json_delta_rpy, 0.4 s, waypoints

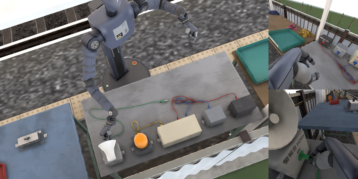R 568 -576 48, 64 -28 -72, -39 -92 1, 0, tips 12 39 125, 16 54 126, 6 44 64, -10 41 57, -22 41 52. L 475 346 263, 44 -61 -67, -81 -58 0, 13, tips 15 -27 124, 15 -67 125, 7 -44 74, -10 -40 66, -21 -39 60. Base. Camera 1123 -605 1930, -35 21 -91, 67 74 -9

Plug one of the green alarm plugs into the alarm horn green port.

{"right": {"position": {"x": 10.5, "y": -1.4, "z": -1.0}, "rotation": {"roll": 0.1, "pitch": -0.2, "yaw": 0.4}, "thumb": {"thumb_x": 6.0, "thumb_y": 23.6, "thumb_z": -9.4}, "index": {"index_x": 5.0, "index_y": -25.1, "index_z": -11.1}, "middle": {"middle_x": 0.0, "middle_y": 0.8, "middle_z": -0.5}, "ring": {"ring_x": -0.5, "ring_y": 2.4, "ring_z": -1.7}, "little": {"little_x": 0.3, "little_y": 0.2, "little_z": -0.3}}, "left": {"position": {"x": 1.3, "y": 1.2, "z": -1.1}, "rotation": {"roll": -0.2, "pitch": 0.4, "yaw": 0.0}, "thumb": {"thumb_x": 0.0, "thumb_y": -0.1, "thumb_z": 0.0}, "index": {"index_x": -0.5, "index_y": -0.5, "index_z": 0.0}, "middle": {"middle_x": -0.1, "middle_y": -0.1, "middle_z": 0.2}, "ring": {"ring_x": -0.1, "ring_y": -0.2, "ring_z": -0.8}, "little": {"little_x": 0.2, "little_y": 0.1, "little_z": 0.0}}, "base": {"forward": -0.1, "left": 0.0, "turn_left": 0.0}}
